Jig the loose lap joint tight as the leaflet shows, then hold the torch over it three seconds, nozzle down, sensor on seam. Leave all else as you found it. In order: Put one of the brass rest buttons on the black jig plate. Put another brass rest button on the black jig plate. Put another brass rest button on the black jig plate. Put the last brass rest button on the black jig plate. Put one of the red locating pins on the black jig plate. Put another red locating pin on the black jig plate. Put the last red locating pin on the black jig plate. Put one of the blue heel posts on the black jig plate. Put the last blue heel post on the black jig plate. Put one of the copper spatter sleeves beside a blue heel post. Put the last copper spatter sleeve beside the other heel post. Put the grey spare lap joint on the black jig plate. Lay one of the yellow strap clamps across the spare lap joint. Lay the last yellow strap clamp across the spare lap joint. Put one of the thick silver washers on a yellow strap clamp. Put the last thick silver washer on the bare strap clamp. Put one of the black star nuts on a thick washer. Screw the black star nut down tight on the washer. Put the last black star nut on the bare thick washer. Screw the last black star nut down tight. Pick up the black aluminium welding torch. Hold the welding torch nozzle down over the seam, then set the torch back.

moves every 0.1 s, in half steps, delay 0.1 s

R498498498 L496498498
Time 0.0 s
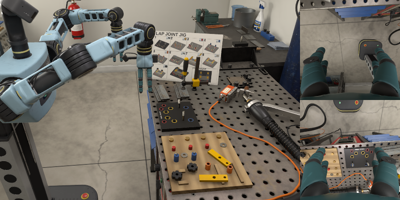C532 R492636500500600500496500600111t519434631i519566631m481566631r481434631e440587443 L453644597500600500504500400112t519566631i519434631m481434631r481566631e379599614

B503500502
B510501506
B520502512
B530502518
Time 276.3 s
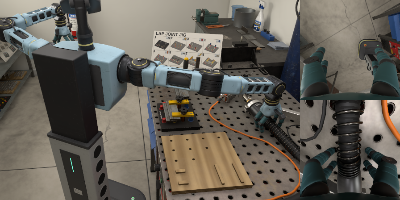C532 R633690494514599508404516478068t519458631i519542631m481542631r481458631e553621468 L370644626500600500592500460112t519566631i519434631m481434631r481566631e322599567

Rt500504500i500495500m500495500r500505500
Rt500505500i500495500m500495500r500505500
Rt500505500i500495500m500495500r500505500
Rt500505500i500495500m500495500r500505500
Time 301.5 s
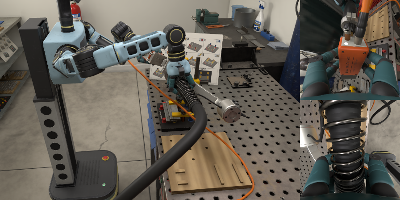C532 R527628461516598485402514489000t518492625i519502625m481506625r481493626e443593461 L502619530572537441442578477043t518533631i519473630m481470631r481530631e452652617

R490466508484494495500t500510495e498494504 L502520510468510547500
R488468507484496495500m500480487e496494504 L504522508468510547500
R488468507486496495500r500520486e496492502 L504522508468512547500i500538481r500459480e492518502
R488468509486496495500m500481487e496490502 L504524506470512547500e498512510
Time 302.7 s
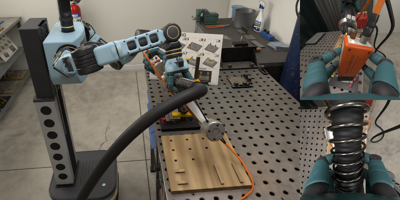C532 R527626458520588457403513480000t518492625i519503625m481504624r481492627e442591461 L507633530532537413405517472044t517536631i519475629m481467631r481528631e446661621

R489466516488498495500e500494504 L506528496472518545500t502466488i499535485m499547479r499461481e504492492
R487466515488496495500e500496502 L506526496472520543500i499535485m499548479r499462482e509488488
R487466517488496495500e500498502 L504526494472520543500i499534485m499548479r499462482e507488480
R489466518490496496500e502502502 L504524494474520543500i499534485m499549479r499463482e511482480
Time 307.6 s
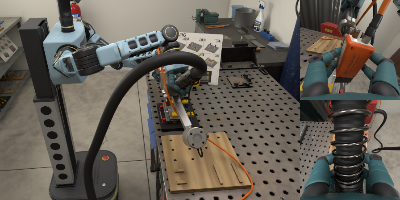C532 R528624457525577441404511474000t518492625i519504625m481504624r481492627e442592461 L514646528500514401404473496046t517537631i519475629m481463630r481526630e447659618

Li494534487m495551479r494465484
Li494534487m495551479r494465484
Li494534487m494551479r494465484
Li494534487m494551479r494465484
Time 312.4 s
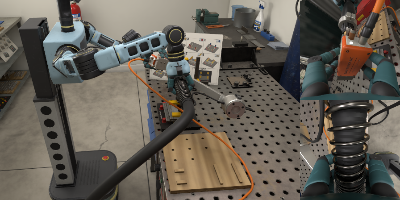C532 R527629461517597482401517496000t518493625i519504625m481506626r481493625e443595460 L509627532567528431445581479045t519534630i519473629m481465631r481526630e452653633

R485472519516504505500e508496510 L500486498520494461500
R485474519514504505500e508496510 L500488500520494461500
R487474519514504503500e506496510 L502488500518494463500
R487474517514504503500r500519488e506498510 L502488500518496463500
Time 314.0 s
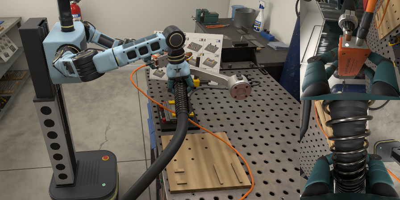C532 R527629464517599498402517505000t518493625i519504625m481506626r481493625e443596459 L512623533578502437494600496044t519531629i519471630m481467631r481527630e453652637

Lt500501500i500499500m500499500r500501500
Lt500503500i500497500m500497500r500503500
L494496502t500506500i500496500m500495500r500505500
Lt500517501i500484501m500484500r500520500
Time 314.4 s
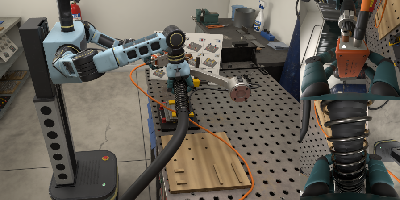C532 R527629464516599498401516505000t518493625i519503625m481505626r481493625e443596460 L513623532578502437495600498051t519533629i519467630m481464631r481530630e453652637

Lt500513501i500482500m500488500
Ri500481486 Lt500508501i500487500m500493500r500513500
Li500496500r500504500
Li500501501
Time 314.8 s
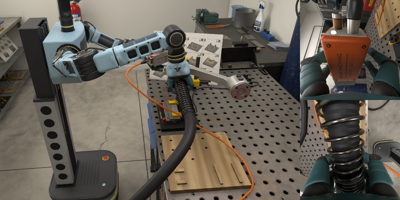C532 R526629465515599499401515503000t518492625i519502625m481506626r481493625e443596460 L513623532578503438496600499080t519547631i519451631m481453631r481547631e453651636

L490494508
L479494515i500501500
R488474505 L467494525
R482474499502506500500 L452494538
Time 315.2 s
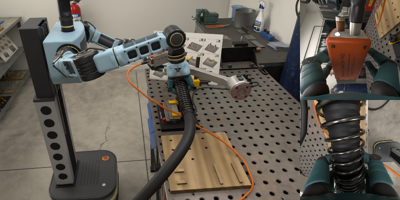C532 R527629465515599499401515504000t518492625i519502625m481506626r481493625e443596460 L511623533578503438496600499079t519548631i519452631m481453631r481547631e453651637

R476472493504508500500 L444494546
R467472482504512500500 L442494547
R459472474504516500500 L448494542e493504532
R448472462504522500500e469510479 L463494528e499500520
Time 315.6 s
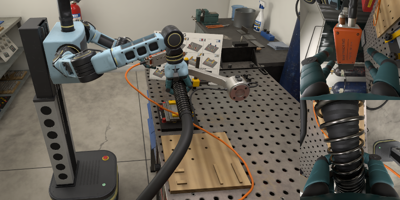C532 R524629462516599499401516507000t518492625i519502625m481506626r481494625e442597459 L504623540578503438496600499079t519548631i519452631m481453631r481547631e451654642

R440472453506526500500e463514474 Le502500508
R434468445506528500500e463510478
R429468441506530500500e461512478
R427468439506532500500
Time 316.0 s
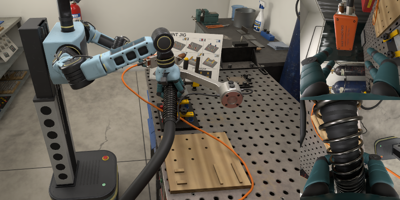C532 R516628453516599499403516519000t518491625i519502625m481507626r481494625e435600453 L501623541578503438496600499079t519548631i519452631m481453631r481547631e450654645

R425468439506532500500
R425468439506532500500
R425468439506532502500
R427470439506530502500
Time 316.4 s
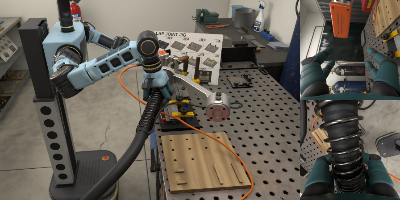C532 R504626441517598499408517535000t518491625i519502625m481507626r481494625e426605449 L501623541578503438496600499079t519548631i519452631m481453631r481547631e450654645

R429470441506530500500
R434470447504526500500
R440470455504524500500
R450470466502520500500
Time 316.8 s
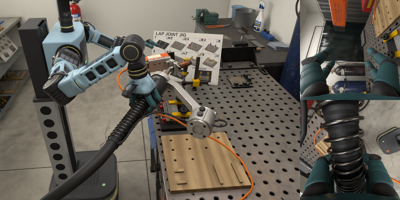C532 R494626429518598499415516550000t518491625i519502625m481507626r481494625e421611446 L501623541578503438496600499079t519548631i519452631m481453631r481547631e450654646

R459472476502516500500
R472474489
hold
hold
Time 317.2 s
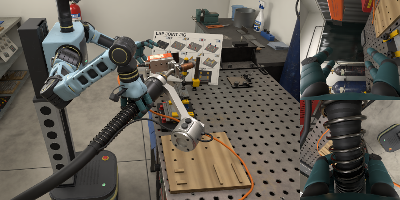C532 R489625423518598499420516557000t518492625i519503625m481506626r481494625e418614445 L501623541578503438496600499079t519548631i519452631m481453631r481547631e450654646

hold
hold
Rm500480486
hold
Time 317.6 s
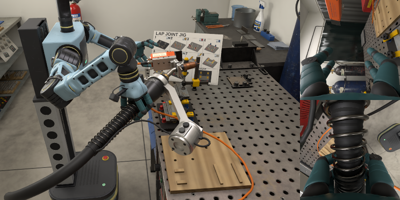C532 R489625424518598498420515558000t518492625i519504625m481505625r481493625e418614445 L501623541578503438496600499079t519548631i519452631m481453631r481547631e450654646

hold
hold
hold
B500499501
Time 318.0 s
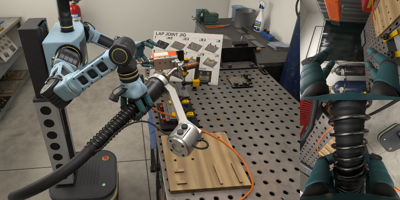C532 R489625423518598499420515558000t518493625i519504625m481505625r481493625e418614445 L501623541578503438496600499079t519548631i519452631m481453631r481547631e450654646

B500496506
B499491515
B499485525
B499480534
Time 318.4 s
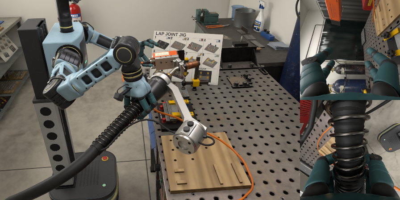C532 R493625425518598499418516555000t518493625i519504625m481505625r481493625e421614444 L501622543580502440496600499079t519548631i519452631m481453631r481547631e449654645

B498475542
B498470550
B499465557
B499461563
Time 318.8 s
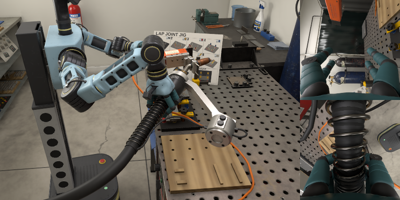C532 R513625429517598501411515544000t518493625i519504625m481505625r481493625e437614440 L505622547587503452496600498079t519548631i519452631m481453631r481547631e439654642

B498458569
R492478506 L494498506 B498456574
B499453577
B499452579
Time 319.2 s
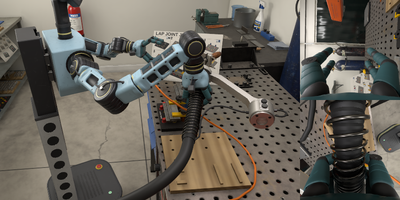C532 R542625442516599505404515523000t518493625i519504625m481505625r481493625e465613436 L509623555596503471497600498079t519548631i519452631m481453631r481547631e425654634

R490476504502498498500 B499451580
R490476504502498498500 B499452580
B499452579
B499453576
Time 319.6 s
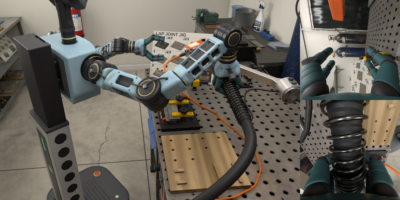C532 R572626463515599509401515498000t518492625i519503625m481505625r481493625e497613439 L512623565600503496497600497079t519548631i519452631m481453631r481547631e411654622

B499455573
B499459569
R486472501502502498500 B498462564
B498466557
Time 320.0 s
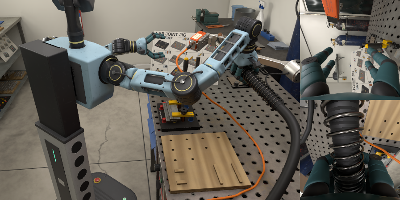C532 R593626488512598513404515475000t518491626i519503625m481505625r481494625e526614448 L512623575598503517498600496079t519548631i519452631m481453631r481547631e401654608

Rt500511494r500517489 B499470550
R486472497496504498500 B499474542
Rm500481487 B499479534
B499485525
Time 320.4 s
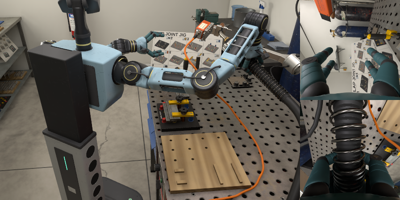C532 R603626506510598516408516463000t518492626i519505626m481504624r481494625e544614458 L511623581595503531499600496079t519548631i519452631m481453631r481547631e395654597

R486470503 B499491516
hold
hold
hold
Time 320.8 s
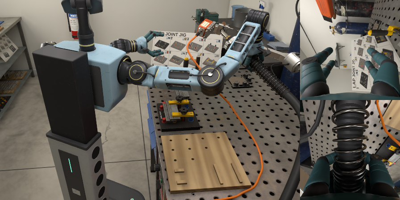C532 R605625512510598515409515461000t518492625i519506626m481504624r481493625e550614463 L510623583594503535499600496079t519548631i519452631m481453631r481547631e394654593

hold
hold
hold
hold
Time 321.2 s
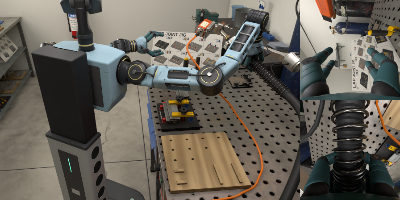C532 R605626512510598515409515461000t518492625i519506626m481504624r481493625e550614462 L510623583594503535499600496079t519548631i519452631m481453631r481547631e394654593

hold
R488472497500500498500
hold
hold
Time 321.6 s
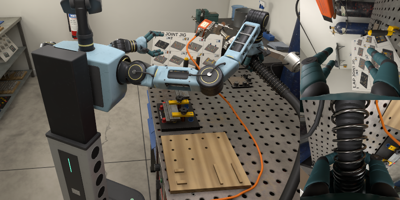C532 R605625511510598516409515461000t518492625i519506626m481504624r481493625e550614462 L510623583594503535499600496079t519548631i519452631m481453631r481547631e394654593

hold
hold
hold
hold
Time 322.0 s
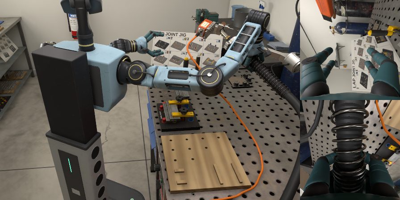C532 R605626511509598516409515461000t518492625i519506626m481504624r481493625e550614462 L510623583594503535499600496079t519548631i519452631m481453631r481547631e394654593

R498468494
R509464486496500498500
R525472477494502496500
R537488470492504496500
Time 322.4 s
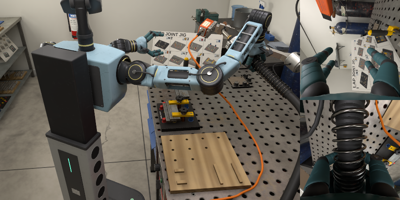C532 R607625510509598516409515462000t518492625i519506626m481504624r481493625e550613463 L510623583594503535499600496079t519548631i519452631m481453631r481547631e394654593

R552506462488506493500
R562518457486508491500
R566530453484510491500
R564544453482510491500
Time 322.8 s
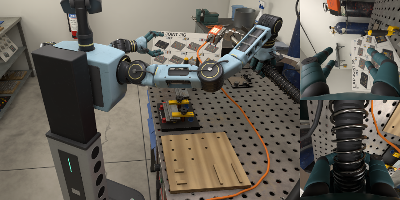C532 R618630504511599511408515464000t518492625i519505626m481504624r481493625e551611465 L510623583594503535499600496079t519548631i519452631m481453631r481547631e394654593

R556556456482510489500
R548568462480512489500
R535576472482512489500
R525582479482510491500
